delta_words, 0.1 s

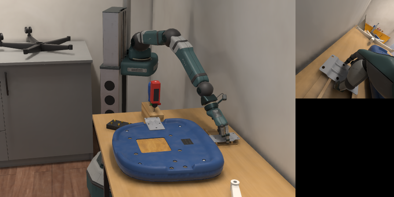R 370 765 1610, 25 97 4, 20 -1 -98, 45, tips 15 6 124, 15 88 125, 6 43 72. Base. Camera 787, 1 34 94, 100 -3 0

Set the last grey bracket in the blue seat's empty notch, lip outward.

R up 5 close 15t501513500i501487500m500500497
